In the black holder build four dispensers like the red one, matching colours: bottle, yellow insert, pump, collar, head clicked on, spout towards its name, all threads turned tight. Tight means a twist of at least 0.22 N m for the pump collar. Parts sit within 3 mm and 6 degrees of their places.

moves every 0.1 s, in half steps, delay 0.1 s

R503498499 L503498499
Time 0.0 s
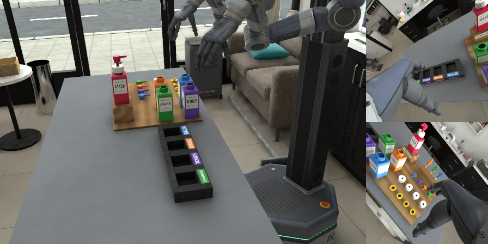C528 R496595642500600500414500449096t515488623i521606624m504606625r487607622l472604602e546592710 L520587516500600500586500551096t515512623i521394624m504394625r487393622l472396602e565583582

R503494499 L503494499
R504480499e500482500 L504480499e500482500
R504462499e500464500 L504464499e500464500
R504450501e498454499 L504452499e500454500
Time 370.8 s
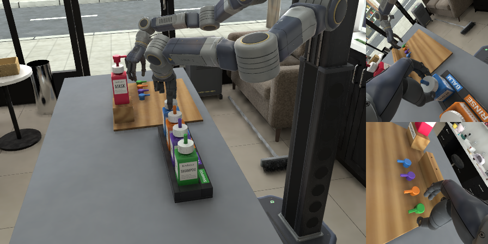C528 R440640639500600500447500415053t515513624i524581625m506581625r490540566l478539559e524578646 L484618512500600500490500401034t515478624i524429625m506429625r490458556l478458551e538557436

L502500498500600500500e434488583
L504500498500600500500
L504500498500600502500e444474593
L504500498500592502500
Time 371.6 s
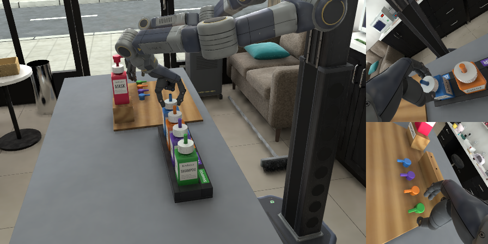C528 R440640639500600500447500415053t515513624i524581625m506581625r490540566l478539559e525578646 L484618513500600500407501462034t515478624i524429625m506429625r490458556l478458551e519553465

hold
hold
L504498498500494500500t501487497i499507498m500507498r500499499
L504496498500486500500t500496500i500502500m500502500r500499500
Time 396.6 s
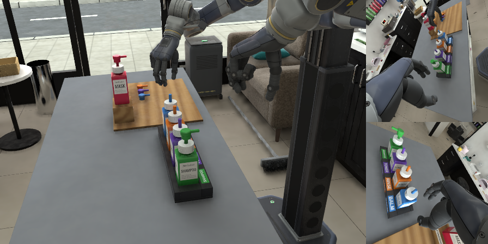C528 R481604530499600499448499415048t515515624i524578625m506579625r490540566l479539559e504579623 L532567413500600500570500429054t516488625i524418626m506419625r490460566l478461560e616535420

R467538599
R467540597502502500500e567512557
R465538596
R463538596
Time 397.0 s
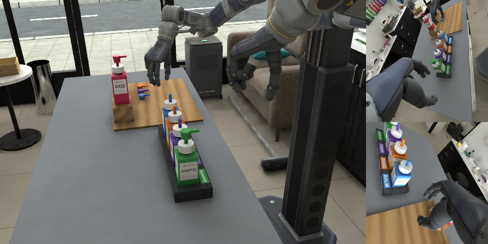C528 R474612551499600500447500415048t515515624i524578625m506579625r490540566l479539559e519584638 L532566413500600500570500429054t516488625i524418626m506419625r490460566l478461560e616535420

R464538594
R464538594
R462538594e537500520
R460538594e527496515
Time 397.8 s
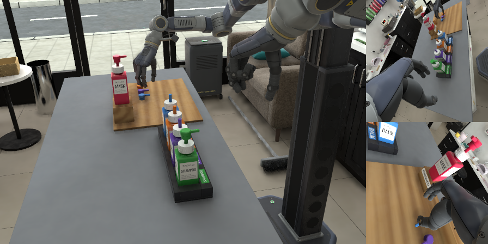C528 R456629591500600500447500415048t515515624i524578625m506579625r490540566l479539559e537586648 L532567413500600500570500429054t516488625i524418626m506419625r490460566l478461560e616535420

R462534580e488496497
R469530567e484496497
R476526551
R482522539
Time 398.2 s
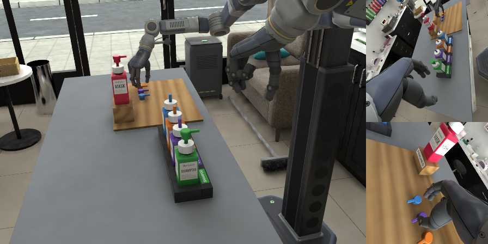C528 R448637608500600500447500415048t515515624i524578625m506579625r490540566l479539559e535585647 L532567413500600500570500429054t516488625i524418626m506419625r490460566l478461560e616535420

R489516526
R495512514
R500506504
R500502502500502500500
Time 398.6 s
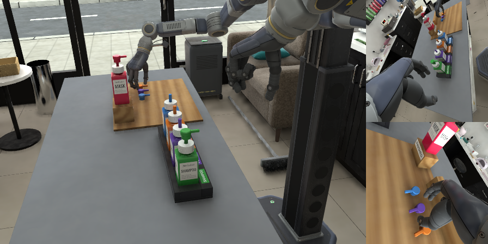C528 R445640612500600500447500415048t515515624i524578625m506579625r490540566l479539559e533585646 L532566413500600500570500429054t516488625i524418626m506419625r490460566l478461560e616535420

hold
R502498500
R502500500t500503500i500496500m500496500
R502512498t500511500i500488500m500488500
R500524496t500511500i500488500m500488500
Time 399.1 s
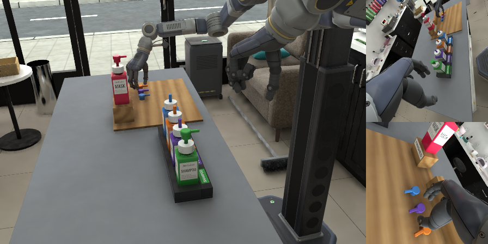C528 R445640613500600500446500416046t515516624i524577625m506578625r490540566l479539559e533585646 L532566413500600500570500429054t516488625i524418626m506419625r490460566l478461560e616535420

R500528498t500510500i500495500m500495500
R500524500t500503500i500496500m500496500
R502514500t500503500
R502506500t500501500i500498500m500499500
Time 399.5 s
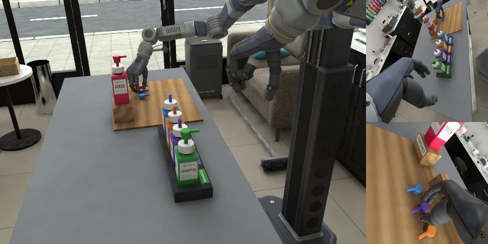C528 R445646612500600500446500416025t515527624i524567626m506567625r490540566l479539559e532587644 L532567413500600500570500429054t516488625i524418626m506419625r490460566l478461560e616535420

Rt501506499i499498499m500498499r500500498l500500499
Rt501510497i499496498m500496498r500500497l500500497
Rr500500497
Rt501510497i500494499m500494498r500500497l501500497
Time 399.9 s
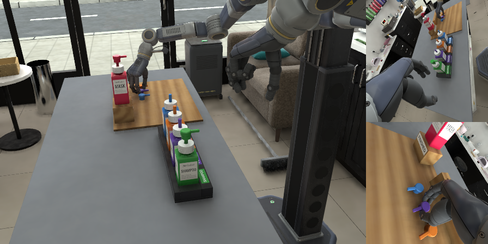C528 R445647612500600500446500416022t515528624i523565625m506565625r490540565l479539558e532588644 L532567413500600500570500429054t516488625i524418626m506419625r490460566l478461560e616535420

Rr500500497
Rr500500497l501501498
Rt500510498i499495499m500495499r500500497l500500498
hold
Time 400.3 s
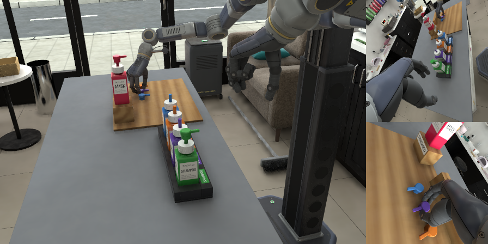C528 R445647612500600500446500416021t515528624i524564625m506565625r490540561l479540555e532588644 L532567413500600500570500429054t516488625i524418626m506419625r490460566l478461560e616535420

Rr500501497l500500498
hold
hold
Ri499496499r499501499l500501499
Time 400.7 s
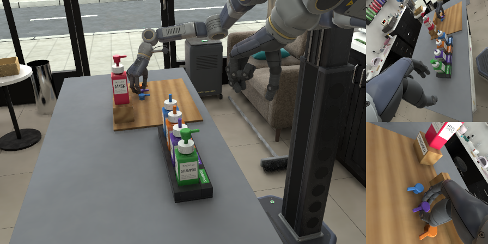C528 R445647612500600500446500416021t515528624i524564625m506565625r491541557l479540552e532588644 L532567413500600500570500429054t516488625i524418626m506419625r490460566l478461560e616535420

R502500500
Rt501509498m500496499r500501499l500501499
Rr500501499l500501499
R502502500
Rr500501499
hold
R502494500
R502482498
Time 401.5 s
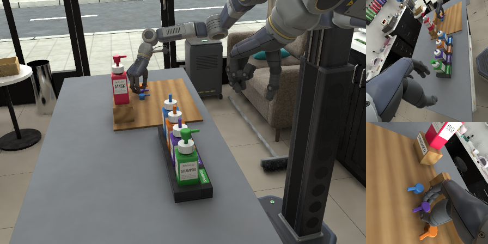C528 R445647612500600500446500416021t515528624i524564625m506565625r490543556l478542551e532588644 L532567413500600500570500429054t516488625i524418626m506419625r490460566l478461560e616535420

R504466494e501484512
R511450484t500508498i500497499
R522444465
R533450437
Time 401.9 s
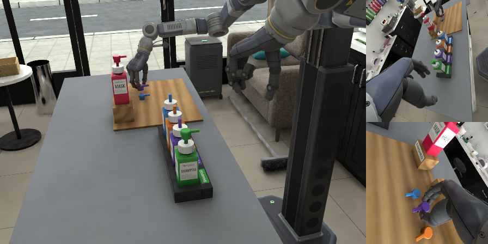C528 R446639609500600500446500416021t515528624i524564625m506565625r490543556l478542551e533585646 L532566413500600500570500429054t516488625i524418626m506419625r490460566l478461560e616535420

R542456422e514500507
R544462414e508500504
R542462412e498500500
R542462412t501509498i499496499m500496498e490500496
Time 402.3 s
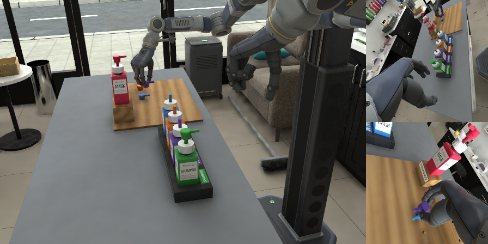C528 R455629592500600500446500416021t515528624i524564625m506565625r490543556l478542551e536585648 L532567413500600500570500429054t516488625i524418626m506419625r490460566l478461560e616535420

R540462412e482498493
R540462412e474496491
R538462412t501510497m499495498e465494486
R538462412i499495499
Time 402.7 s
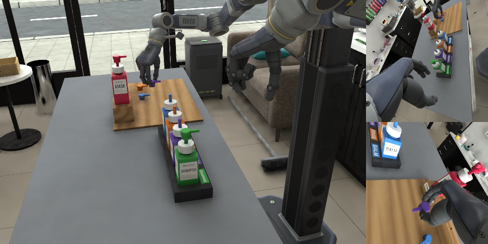C528 R464621572500600500446500416021t515528624i524564625m506565625r490543556l478542551e533585646 L532567413500600500570500429054t516488625i524418626m506419625r490460566l478461560e616535420

R536462412
R534462412
R534462410e438486461
R534462410498498500500e434482455
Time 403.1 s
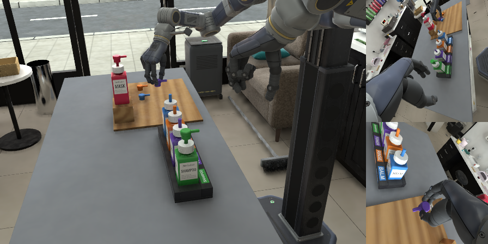C528 R471613552500600500446500416021t515528624i524564625m506565625r490543556l478542551e522584641 L532567413500600500570500429054t516488625i524418626m506419625r490460566l478461560e616535420

R532462409e433482445
R530462409e431480435
R530462409e433476427
R530462409e438474421
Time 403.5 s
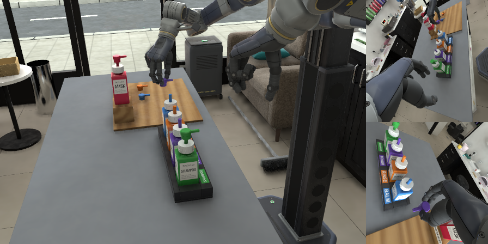C528 R478605532500600500447500415021t515528624i524564625m506565625r490543556l478542551e508579629 L532567413500600500570500429054t516488625i524418626m506419625r490460566l478461560e616535420

R528468409e446476413
R526478405e454476408
R527490403e462478404
R527496403e473482403
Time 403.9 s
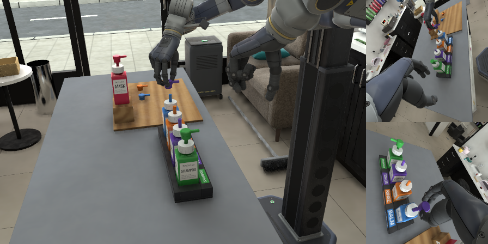C528 R483599511500600500447500415021t515528624i524564625m506565625r490543556l478542551e495574610 L532567413500600500570500429054t516488625i524418626m506419625r490460566l478461560e616535420

R525500403t500510498e483486403
R523502401e491484401
R522504407e498486408
R520504421e504488420
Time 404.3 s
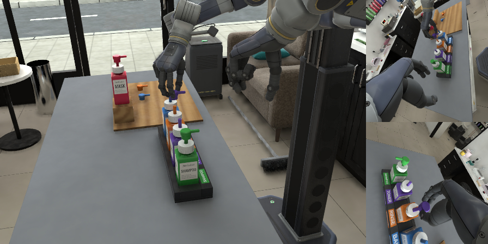C528 R488599488500600500447500415021t515528624i524564625m506565625r490543556l478542551e491570589 L532567413500600500570500429054t516488625i524418626m506419625r490460566l478461560e616535420

R515506437e507492436
R510506450e508494450
R508506466
R505506480
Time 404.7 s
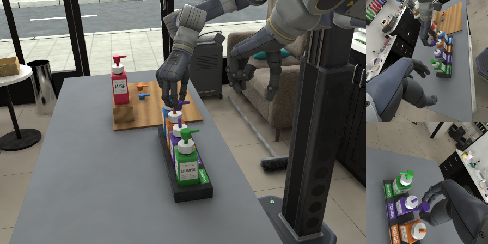C528 R491601474500600500447500415021t515528624i524564625m506565625r490543556l478542551e492567574 L532567413500600500570500429054t516488625i524418626m506419625r490460566l478461560e616535420

R502504490
hold
Rt499509498m501496499
hold
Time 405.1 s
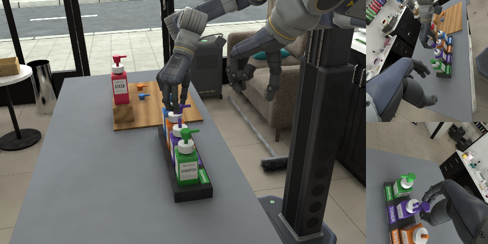C528 R491602472500600499447500415021t515528624i524564625m506565625r490543556l478542551e493567571 L532567413500600500570500429054t516488625i524418626m506419625r490460566l478461560e616535420

hold
Rt501509498i500496499
Rt501508498i500497499
R502498504t501507498
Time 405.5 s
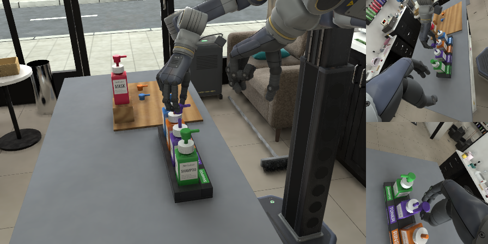C528 R491602472500600499447499415021t514528624i524564625m507565625r490543556l478542551e493567571 L532567413500600500570500429054t516488625i524418626m506419625r490460566l478461560e616535420

hold
Rt501507498
R502498504t502510498i499496499
Rm499495498
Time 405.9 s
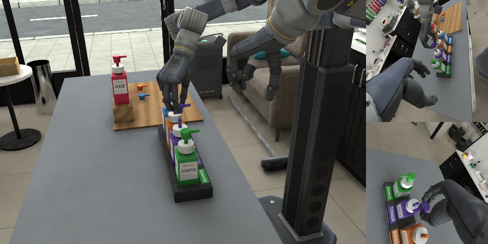C528 R491602472500600499447499415021t514528624i524564625m507565625r490543556l478542551e493567572 L532567413500600500570500429054t516488625i524418626m506419625r490460566l478461560e616535420

R502498502t502513497i499494499m499494498
R502500494500502502500t502518494i498491497m499491496
R505502488498506502500
R507506486498506502500t501519494i498490497m500490496
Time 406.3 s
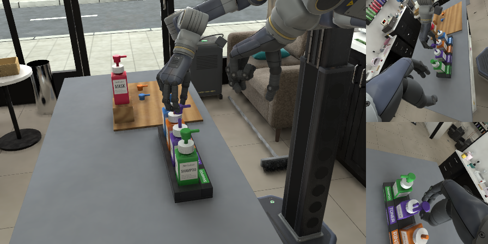C528 R491602471499600499446499416020t515529624i524564625m506565625r490543556l478542551e493567571 L532567413500600500570500429054t516488625i524418626m506419625r490460566l478461560e616535420

R509510486498504504500
R504510492i499490497
R502508498500502500500
R502508502
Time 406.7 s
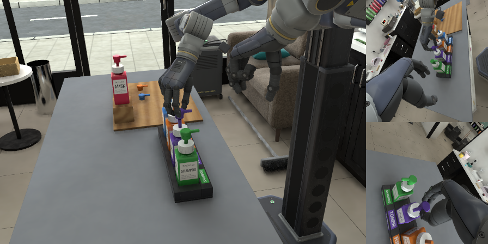C528 R492604468498600498444497417020t515529624i524564625m506565625r490543556l478542551e494568568 L532567413500600500570500429054t516488625i524418626m506419625r490460566l478461560e616535420

R502510504
R502512504
R502512502
R502514502
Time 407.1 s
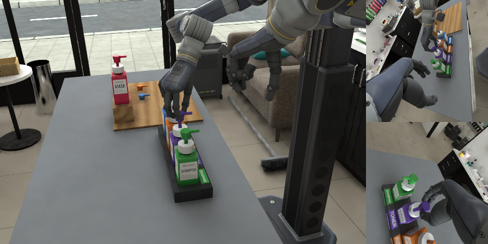C528 R492606468498600498443497418020t515529624i524564625m506565625r490543556l478542551e495569568 L532567413500600500570500429054t516488625i524418626m506419625r490460566l478461560e616535420

R502514504
R500514504
hold
R500506504
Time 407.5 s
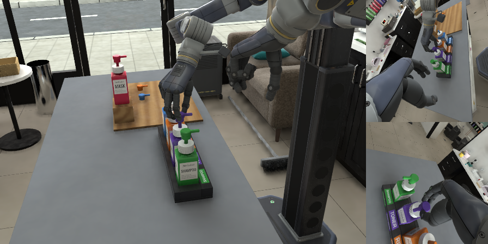C528 R492607468498600498443497418020t515529624i524563625m506564624r490543556l478542551e495570568 L533567413500600500570500429054t516488625i524418626m506419625r490460566l478461560e616535420

R502498504
R502498504
hold
hold
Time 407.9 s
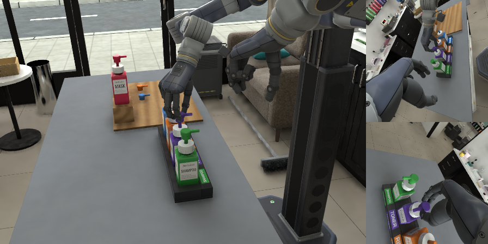C528 R492606468498600498443498418020t515529624i524563625m506564625r490543556l478542551e495570568 L532567412500600500570500429054t516488625i524418626m506419625r490460566l478461560e616535420

R502498504t502515496i499493498m500493498
Rt500505499i500498499m500497499
R500496502t500499500i500501500m500501500
R500492502t500498500i500502500m500502500e496490498
R502482502502500498500t500497500i500503500m500503500e494482494
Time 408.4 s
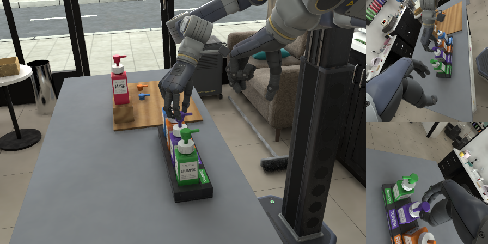C528 R492606469498600498443498418022t515527624i524564625m506565625r490543556l478542551e495570568 L532567413500600500570500429054t516488625i524418626m506419625r490460566l478461560e616535420

R504472504502500496500t500496500i500504500m500504500
R509474514502500498500t500494500i500508500m500507500r500500503l500498504
R517484525t500495500r500499503l500499503
R517494527i499504500r500498507l501498506
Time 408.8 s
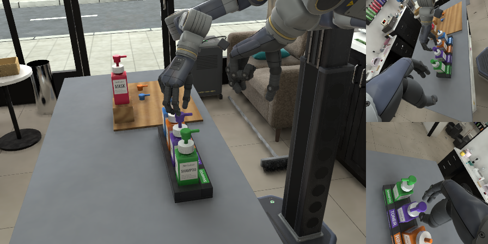C528 R493602470500600500443500418032t515523624i524570625m506571625r490543556l478541552e493567568 L532567413500600500570500429054t516488625i524418626m506419625r490460566l478461560e616535420

R515500525r500499504l500500503
R509504516r500500504l500500503
R506508506r500500502l500500502
R502514502r500500502
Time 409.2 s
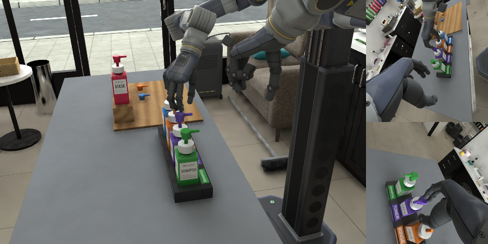C528 R496602474499600500443500418038t515520624i523574625m506574625r490541562l478540557e493568571 L532567413500600500570500429054t516488625i524418626m506419625r490460566l478461560e616535420

R502522504r500500502
R502528508i500501500l501500501
R504538510m500502501r500499501
R502544508r500499501
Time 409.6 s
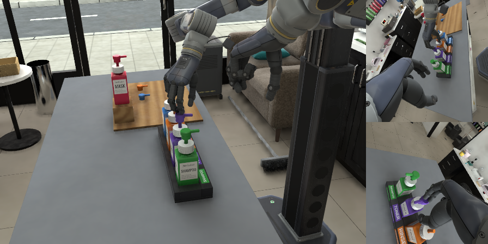C528 R496604474499600499443498418037t515520624i523573625m506573624r490541565l478540559e493570572 L533566413500600500570500429054t516488625i524418626m506419625r490460566l478461560e616535420

R502550510i501503502m501503502e504514506
R501552512l500499501
Rm501504503 L498500500
R502550510i501504502m500505503
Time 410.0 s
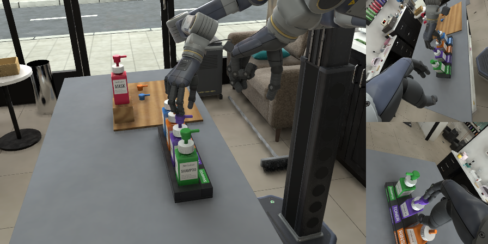C528 R496605474497600495444494418037t515520624i524573624m506572624r490540566l479539559e494571574 L533566413499600500570500429054t516488625i524418626m506419625r490460566l478461560e616535420

hold
R502546510t500495500i501509502m500510503
R502522510i501510502m501511503
R502494508i501510502m501511503
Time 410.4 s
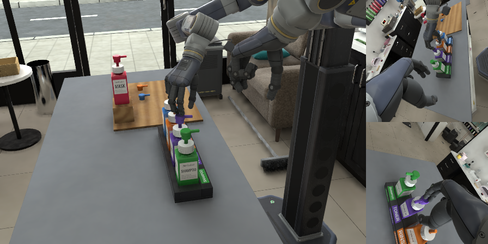C528 R496605475497600495443494418042t515518624i524575625m506575624r490540566l479539560e494571574 L533566413499600500570500429054t516488625i524418626m506419625r490460566l478461560e616535420

R498482506i501508501m500508503
R496472510i500504500
R495468532i499497499m499497499
R487474557i499495499m500494498e488492545
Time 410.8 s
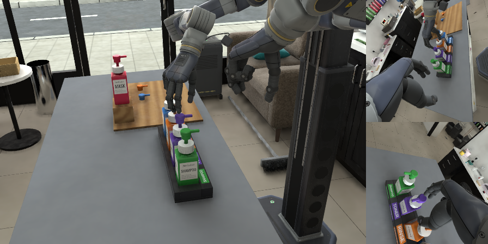C528 R495601476499600500443499418054t514515624i524584626m507585628r490540566l479539560e493569573 L532567412500600500570500429054t516488625i524418626m506419625r490460566l478461560e616535420

R476488583m500495498e489502574
R467502599i500498500e498518594
R463512604e507524602
R463512602e515522603
